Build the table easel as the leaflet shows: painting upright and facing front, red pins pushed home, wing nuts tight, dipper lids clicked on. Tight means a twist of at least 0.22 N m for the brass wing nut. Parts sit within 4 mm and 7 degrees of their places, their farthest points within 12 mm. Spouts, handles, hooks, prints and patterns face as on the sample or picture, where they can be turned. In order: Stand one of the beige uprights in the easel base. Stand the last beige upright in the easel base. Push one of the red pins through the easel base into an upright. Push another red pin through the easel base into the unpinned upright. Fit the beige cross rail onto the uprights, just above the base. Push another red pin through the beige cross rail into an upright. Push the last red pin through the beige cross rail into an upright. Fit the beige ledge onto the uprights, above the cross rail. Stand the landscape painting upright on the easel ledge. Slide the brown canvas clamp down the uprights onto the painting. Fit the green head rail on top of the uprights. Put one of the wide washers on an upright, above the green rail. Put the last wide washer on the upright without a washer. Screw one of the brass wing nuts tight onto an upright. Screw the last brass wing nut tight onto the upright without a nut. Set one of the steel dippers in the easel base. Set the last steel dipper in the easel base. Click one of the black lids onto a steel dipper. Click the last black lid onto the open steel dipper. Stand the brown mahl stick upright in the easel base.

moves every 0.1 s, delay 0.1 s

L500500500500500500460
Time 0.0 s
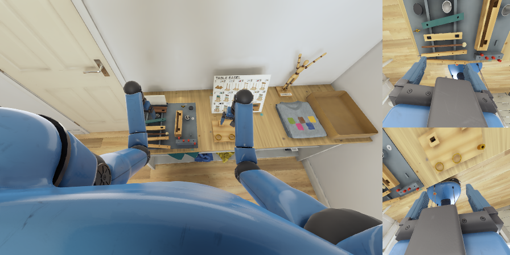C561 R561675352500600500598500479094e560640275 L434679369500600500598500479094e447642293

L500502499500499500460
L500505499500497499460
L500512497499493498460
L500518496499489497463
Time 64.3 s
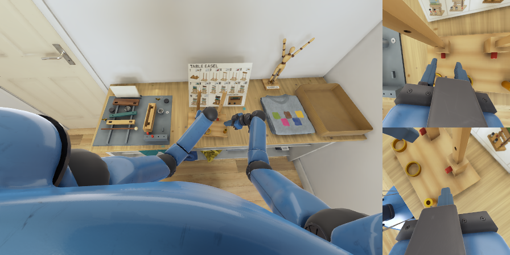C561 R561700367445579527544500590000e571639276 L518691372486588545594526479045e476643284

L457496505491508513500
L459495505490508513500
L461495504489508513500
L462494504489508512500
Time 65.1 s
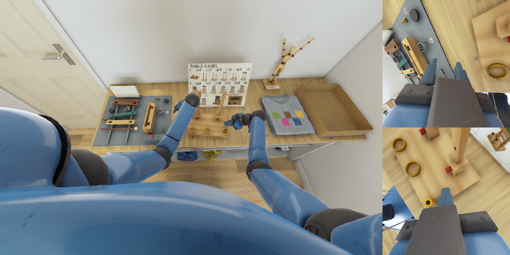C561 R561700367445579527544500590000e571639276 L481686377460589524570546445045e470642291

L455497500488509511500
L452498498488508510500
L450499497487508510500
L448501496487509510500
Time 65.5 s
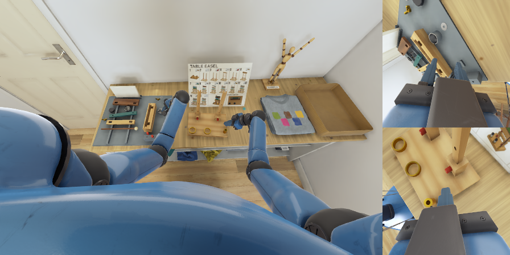C561 R561700367445579527544500590000e571639276 L459685377448584513552543426045e466642293

L447501496487509509500
L446502495487509509500
L446503496487509510500
L446503496487509510500
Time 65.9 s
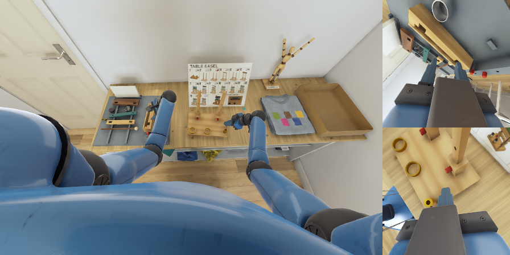C561 R561700367445579527544500590000e571639276 L439685375439579505537534414045e460642294

L447503497488509510500
L448504497488509510500
L449505498488509509500
L451506499488510509500
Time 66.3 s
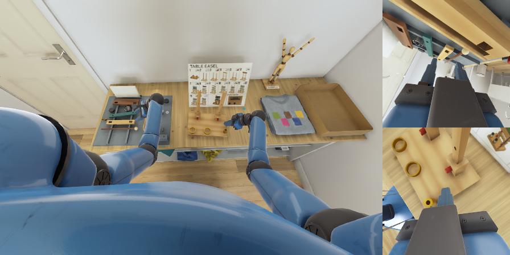C561 R561700367445579527544500590000e571639276 L415687373428569499521520404045e454642294

L458512500489509508500
L466517500491507507500
L479517500494505504500
L492514500498503502500
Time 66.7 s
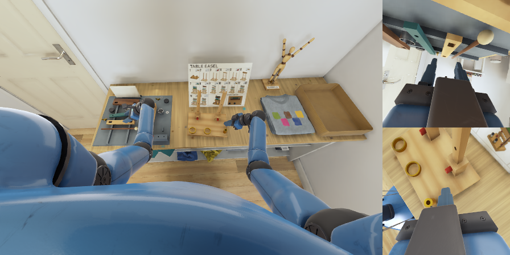C561 R561700367445579527544500590000e571639276 L393693373419559497505503400045e449641297

L498507500
L500502500
hold
hold
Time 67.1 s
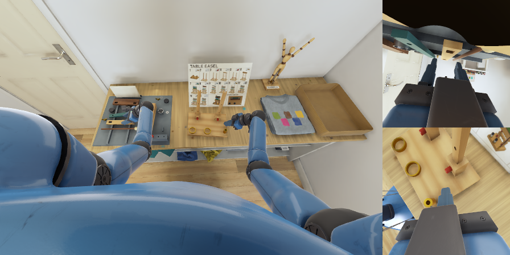C561 R561700367445579527544500590000e571639276 L390696373418557498502501400045e448640298

hold
hold
L500499499
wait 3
L500503500
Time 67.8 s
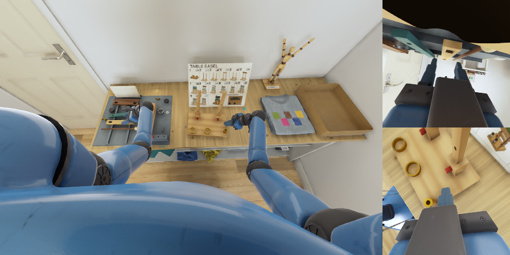C561 R561700367445579527544500590000e571639276 L390696373418557498502501400045e448640297

L500507500499500500500
L500510500
L501513500
L501512500500500499500
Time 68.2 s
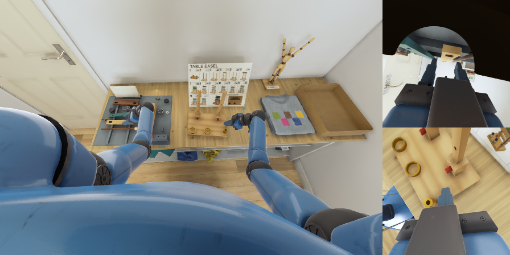C561 R561700367445579527544500590000e571639276 L390698373418557498502500400045e448640299

L500508500
L500504500
L500502499
hold
